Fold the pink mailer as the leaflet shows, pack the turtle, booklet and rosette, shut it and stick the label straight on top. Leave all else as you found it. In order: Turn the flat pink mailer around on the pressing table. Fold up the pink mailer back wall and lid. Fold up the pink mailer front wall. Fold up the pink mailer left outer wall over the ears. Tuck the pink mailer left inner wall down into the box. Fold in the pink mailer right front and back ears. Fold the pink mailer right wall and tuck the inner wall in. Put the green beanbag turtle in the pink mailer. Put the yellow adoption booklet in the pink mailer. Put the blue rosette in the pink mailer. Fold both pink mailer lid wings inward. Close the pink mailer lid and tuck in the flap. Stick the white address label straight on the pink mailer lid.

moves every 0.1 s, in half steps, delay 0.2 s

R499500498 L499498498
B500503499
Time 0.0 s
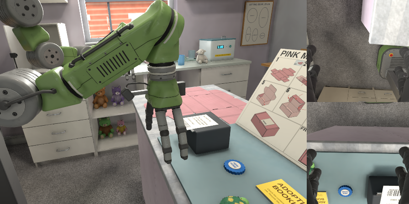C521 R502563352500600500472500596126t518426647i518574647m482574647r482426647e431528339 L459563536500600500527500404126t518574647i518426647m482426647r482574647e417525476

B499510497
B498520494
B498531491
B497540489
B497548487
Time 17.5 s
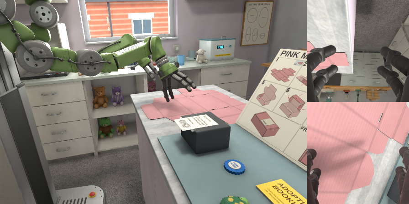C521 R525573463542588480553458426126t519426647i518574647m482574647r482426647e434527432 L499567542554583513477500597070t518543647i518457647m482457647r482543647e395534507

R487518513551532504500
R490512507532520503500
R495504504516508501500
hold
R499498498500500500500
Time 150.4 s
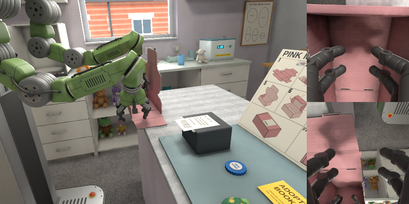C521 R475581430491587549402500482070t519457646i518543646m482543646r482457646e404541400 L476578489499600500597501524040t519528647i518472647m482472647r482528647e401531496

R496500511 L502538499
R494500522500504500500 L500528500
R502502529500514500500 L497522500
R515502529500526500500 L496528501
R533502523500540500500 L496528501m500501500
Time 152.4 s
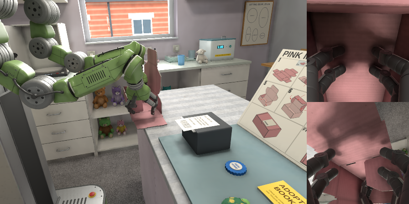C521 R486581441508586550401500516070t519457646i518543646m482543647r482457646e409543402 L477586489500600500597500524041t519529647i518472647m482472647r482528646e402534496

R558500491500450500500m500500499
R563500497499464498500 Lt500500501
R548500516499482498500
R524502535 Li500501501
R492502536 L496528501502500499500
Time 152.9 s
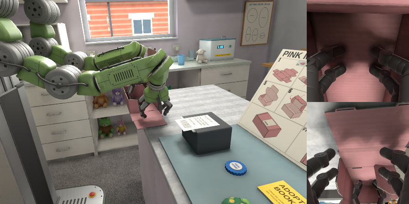C521 R499581436489586549403500477070t519457646i518543646m482543646r482457646e431534403 L477586489500600500597500524040t519528646i518472647m482472647r482528646e402534496

R469500526
R454500512 Lr500504502
R449502506 Lt500501500
R453502514
R458502524
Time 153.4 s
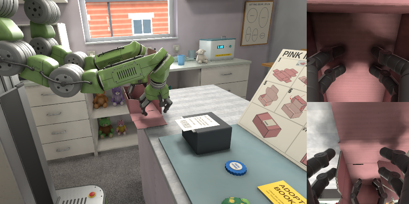C521 R494581442489587549403501477070t519457646i518543646m482543646r482456646e424537404 L477586489500600500597500524040t519528647i518472647m482472647r482528647e402534496

R471502537500498503500
R483502543r500503500 Lr500504501
R490502546r500503501 Lm500502501
R491502544
R490502543m500500501
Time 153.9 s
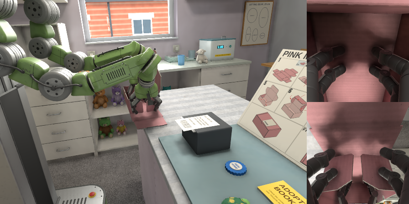C521 R485581450488587549403500477070t519457646i518543646m482543646r482457646e418539407 L477586489500600500597500523041t519528647i518472647m482472647r482528647e401534496

R492502539 Lr500504501
R495502526r500499500 Li500502501
R502502509r500498500
R507502480m500503500r500497500
R513502455m500504500r500496500 Lm500502500
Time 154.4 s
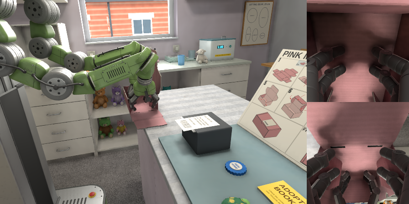C521 R483581457488586549403500476070t519457646i518543646m482541647r482460647e418539409 L477586489500600500597500523041t519528647i518472647m482472647r482528647e402534496

R519502435
R523504427r500497500
R520502434m500500499r500499499 Lr500505501
R516502448 L496528501500500500500
R511502472m500499500r500501500 Lm500502501
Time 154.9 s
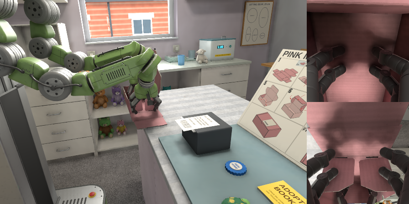C521 R486581444488586549403500476070t519457646i518543646m482544647r482456647e419538404 L477586489500600500597500524041t519528647i518472646m482472646r482528646e401534496

Lt500499500
hold
R501500502
hold
R501500502498502501500 Li500501501r500504502
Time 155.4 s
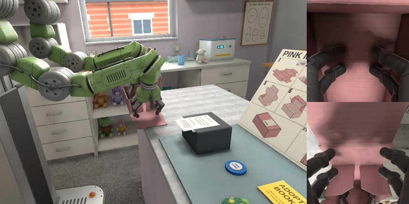C521 R488581439488586549403500476070t519457646i518543646m482543647r482457647e420538403 L477586489500600500597500523041t519529647i518472646m482472646r482528646e402534496

R500500497498514507500
R497498492498528517500
R488492484495546529500
R479486479493560540500
R472484473494568545500
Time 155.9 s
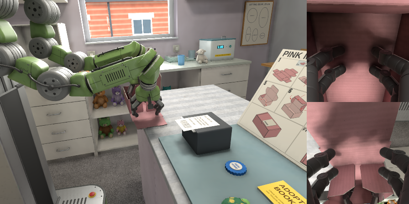C521 R487580437488586549401492490070t519457646i518543646m482543647r482457647e418537402 L477586489500600500597500523040t519528647i518472646m482472647r482528647e401534496

R472484473494568545500
R472482473492568546500
R473482475492570546500e476480491
R472484473492570546500e473482491 Le492510499
R473484475494568545500 Lr500505501
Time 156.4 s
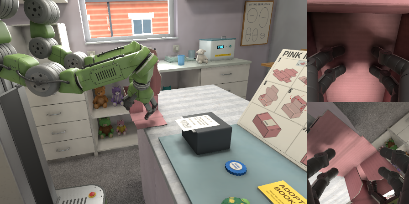C521 R480576431486584552418460541070t519457646i518543646m482543647r482457647e413532400 L477586489500600500597500523040t519528647i518472646m482472647r482528647e401534496

R477490473496562544500
R484498469498554540500
R501514462502536526500
R516532458507518515500
R519544465508504507500 Lm500501501
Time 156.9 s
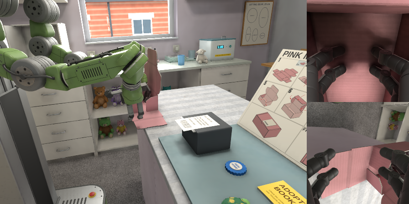C521 R473572423486580558477440577070t519457646i518543646m482543647r482457647e407527397 L477586489500600500597500523040t519528647i518472646m482472646r482528646e401534496

R516546478505500504500
R508544494
R502540509
R497526522499500498500 Lt500501500r500504502
R496512531
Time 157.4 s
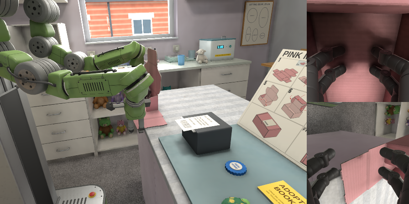C521 R475582417484576563483435574070t519457646i518543646m482543647r482457647e411530395 L477586489500600500597500523040t519528647i518472646m482472646r482528646e401534496

R496494531500496500500
R497478525500492500500 Li500501502m500501501
R497462520500490500500
R499452516500492500500 Lt500499500
R502446519500494500500
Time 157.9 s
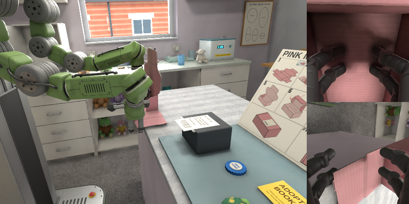C521 R474582423483577562480436574070t519457646i518543646m482543647r482457647e409530397 L477586489500600500597500523041t519529647i518472646m482472647r482528647e401534496

R503448523
R503452530497498500500 Li500500501
R505454536494500499500
R506460544492500499500 Lm500500501
R508468550493500498500
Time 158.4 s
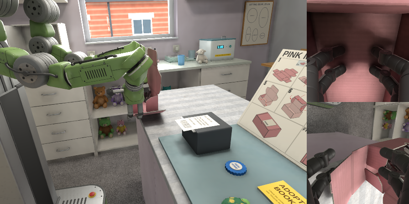C521 R474569429481578560477437574070t519457646i518543646m482543647r482455647e409523399 L477586489500600500597500523040t519528647i518472647m482472647r482528647e401534496

R507474555493500498500r500503499
R508480557492500496500r500504499
R508486560490500497500
R508492560490500497500r500504500 Lr500505501
R508498560492500499500
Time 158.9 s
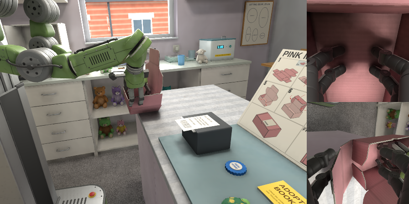C521 R475562441484583554475444579070t519457646i518543646m482543647r482456646e410521403 L477586489500600500597500523040t519528647i518472647m482472647r482528647e401534496

R509500558493500498500
R508502550
R508502534r500503501
R518498497503500500500
R531494459506500501500e522498489
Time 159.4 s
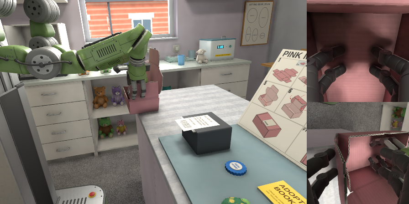C521 R476561455485586548475449582070t519457646i518543646m482543647r482457646e413521407 L477586489500600500597500523040t519528647i518472646m482472647r482528646e401534496

R540494434507500502500r500502500e530496480
R544496426508500504500r500501500 Lt500501500
R545500423508500504500
R542508423508500501500r500499500
R536514422508500501500
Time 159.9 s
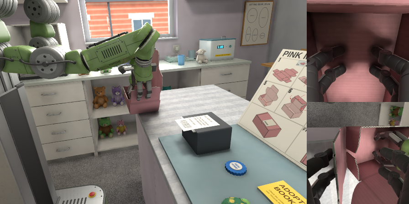C521 R483559444484584552475445580070t519457646i518543646m482543647r482459647e419520404 L477586489500600500597500523040t519528647i518472646m482472647r482528646e402534496

R531520421507500502500r500498500
R527522424504504502500
R525520428500508500500
R520514440497510500500 Lm500500501
R514510456497508500500
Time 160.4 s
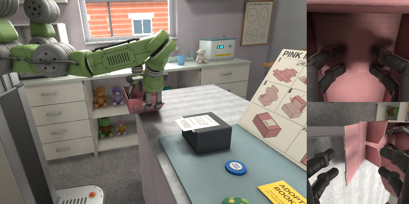C521 R492563422483579559478439576070t519457646i518543646m482543647r482457647e427518395 L477586489500600500597500523041t519528647i518472646m482472647r482528646e401534496

R507506477497506500500
R505502494 Lt500499500i500500502
hold
hold
hold
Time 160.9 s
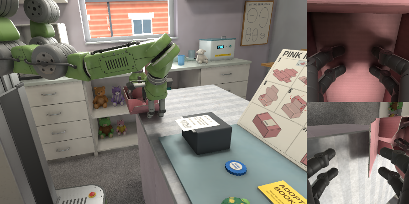C521 R494565414486580559482440578070t519457646i518543646m482543647r482457647e428518392 L477586489500600500597500523041t519528647i518472646m482472646r482528646e401534496

hold
R504502502
R505504504 Lt500501500
R505504504
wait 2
R501512494497500500500 Lr500505502
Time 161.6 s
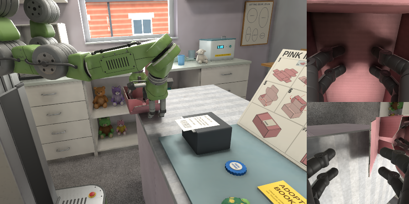C521 R495565414486580558482440578070t519457646i518543646m482543647r482457647e428518392 L477586489500600500597500523040t519528647i518472647m482472646r482528646e402534496

R501526484494500499500 Lm500499501
R497540477492500499500
R497546477492500499500
R495544496494500499500
R496532521
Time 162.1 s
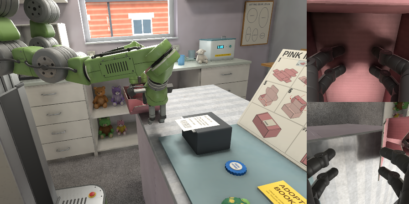C521 R494572410487583555481444580070t519457646i518543646m482543647r482457647e428522392 L477586489500600500597500523041t519528647i518472647m482472647r482528647e402534496

R496516541502500499500
R496502551506500501500 Lm500500501
R495488556510500503500
R494482555511500504500i500501501
R494480555510500503500
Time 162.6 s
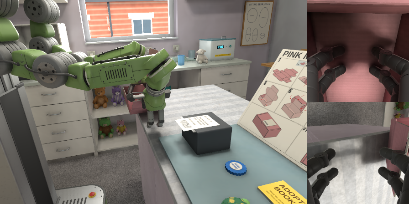C521 R493576417487582556481442579069t519457646i518542646m482543647r482457647e426525394 L477586489500600500597500523041t519528647i518472647m482472647r482528647e402534496

R493484553 Li500500501
R492484552500500500500e486506518
R489486551497500500500
R490486553497500500500
R490486553494500499500
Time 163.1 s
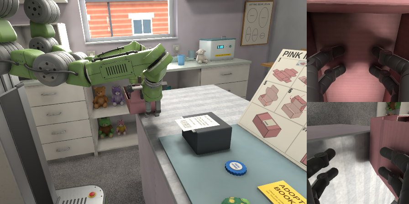C521 R491571431486579560482439577070t519457646i518543647m482543647r482457647e424524398 L477586489500600500597500523041t519528647i518472646m482472646r482528647e402534496

R490484553492500499500
R489484551490500497500
R489486551488500497500i500500499 Lr500506501
R490490553485500497500i500501499
R490498553481500495500
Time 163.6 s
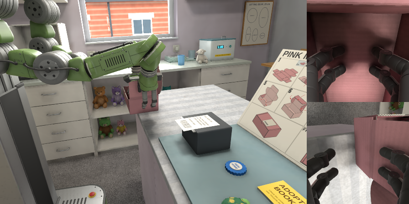C521 R487567444487583554481444581069t519457646i518542647m482543647r482457647e420524403 L477586489500600500597500523041t519528647i518472646m482472646r482528647e401534496

R490508553478500494500 Lr500506502
R489518548472500493500i500504500 Li500500502
R492528542470500493500m500504500 Lt500499500
R494538532464500492500m500505500
R499544521461500492500i500500501
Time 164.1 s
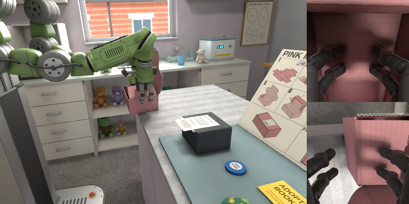C521 R485569456492594534478465591070t519457646i518543646m482541646r482457647e418524411 L477586489500600500597500523040t519528647i518472646m482472646r482528646e402534496

R501548512460500490500
R501550504464500492500m500502500
R502542499472500493500i500499500m500501500
R503530498484500495500
R503518498492500496500i500498500m500499500
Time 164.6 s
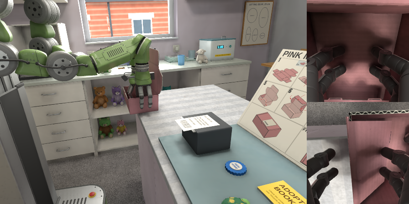C521 R484580458498600504477496597071t519457646i518544647m482546646r482457647e419526419 L477586489500600500597500523040t519528647i518472646m482472646r482528647e402534496

hold
Ri500498500m500498500
hold
Rt500503500i500499500m500497500r500503500 Li500499502
Rt500505500m500499500r500505500 Lm500499502
Rt500505500i500500501
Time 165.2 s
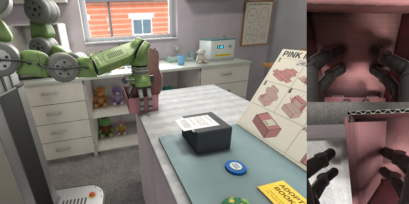C521 R484582458500600500477500597071t519457646i518544646m482545646r482457647e418527419 L477586489500600500597500523040t519528647i518472646m482472646r482528647e402534496

R503504500t500505500i500500501r500505500
Rt500505500i500499500r500505500 Lm500499501
Rt500505500i500500499r500505500
Rt500505500r500505500
Rt500505500r500505500
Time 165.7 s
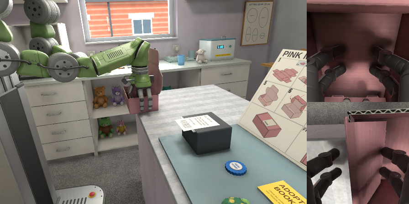C521 R484582458500600500477500597064t519465647i518544647m482545646r482464647e418527419 L477586489500600500597500523040t519528647i518472647m482472647r482528647e402534496

Rt500505500r500505499
Rt500505500r500506499
Rt500505500i500500501r500505500
Rt500505500r500504500
Rt500505500r500504500 Lm500498501
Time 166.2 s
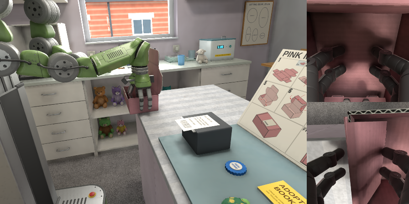C521 R484582458500600500477500597056t519473647i518545646m482545646r482472646e418527419 L477586489500600500597500523040t519528647i518472647m482472647r482528647e402534496

Rt500505500r500505500
Rt500505500 Li500499501
Rt500505500r500504500
Rt500505500r500504500 Lr500506501
Rt500505500r500504500
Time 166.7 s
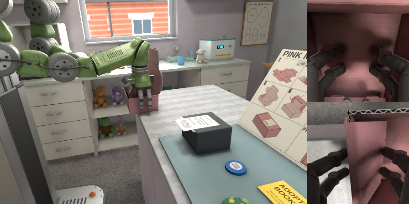C521 R484582458500600500477500597049t519481647i518546647m482545646r482478646e418527419 L477586489500600500597500523040t519528647i518472646m482472647r482528647e402534496

Rt500505500r500504500
Rt500499500r500504500 L496528501
Rr500504500 Lt500501500i500499502
Rt500499499i500500499r500504500
R503502500r500504501
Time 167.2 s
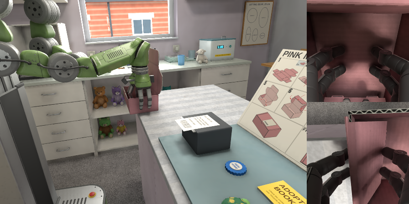C521 R484582458500600500477500597047t519483647i518546647m482545646r482483646e418527419 L477586489500600500597500523040t519528647i518472646m482472646r482528646e402534496

Rt500505499i500494500m500493500r500506498
Rt500514495i500478498m500478498r500519492 Lr500506502
Rt500522490i500465493m500464492r500530483
Rt500522488i500466491m500465490r500532480
R500500507t500523488i500476492m500474491r500534480 Li500500502
R500500510t500523489i500481494m500478493r500532481 Lm500499502r500507502
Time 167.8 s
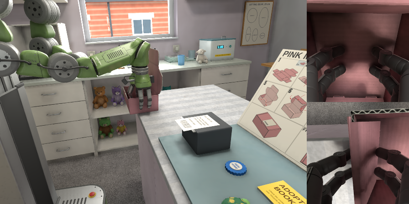C521 R485582456500600500477500597020t518491644i518527644m482527644r482491644e418527419 L477586489500600500597500523041t519528647i518471646m482471646r482528646e402534496

R500502510t500521490m500481494r500530483
Rt500519491i500483494m500481493r500528483 Lm500500502
R498502511i500482493r500527484
R498506511 Lm500498501
R500508510i500481492m500479491 Li500495502r500503501
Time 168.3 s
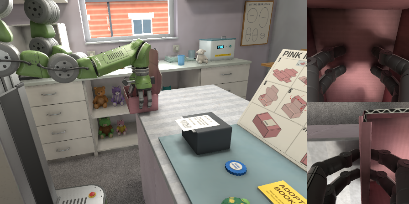C521 R485583456500600499477501597004t518498643i518518642m482518642r482499643e418528419 L478586489500600500597500523038t519528647i518474647m482473647r482531647e402534496

R499510508 Li500494502m500496501r500502501
R499512508 Li500493502m500495501r500501501
R499514508 Li500492502m500495502
Li500491502m500495502r500500501
Li500491502m500495502
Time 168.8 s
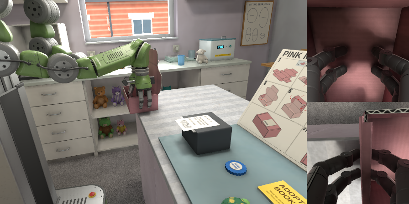C521 R485583456501600500477500597003t518499643i518518643m482519643r482500643e418528419 L477586489501600500597499523037t519528647i518476646m482474646r482531647e401534496

R499512508 Li500491502m500494502r500499501
R499510508 Lr500498501
R499508506 Lm500493502
R499506506 Lr500498501
Lr500497501
R499504506 Lm500493502
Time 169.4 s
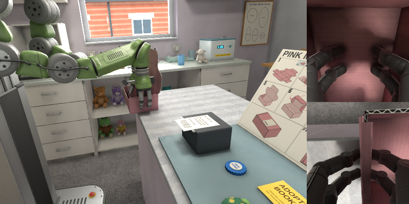C521 R485583456500600500477500597003t518499643i518519643m482519643r482500643e418528419 L478586489501600500597499524041t519528647i518471646m482473646r482530647e401534496

R499502506
R499500506 Lr500497500
hold
R499498506 Li500495503m500493502r500496500
hold
Li500496503
R499500506
R499502506 Lr500495499
R499506506
R499510506 Lm500492502
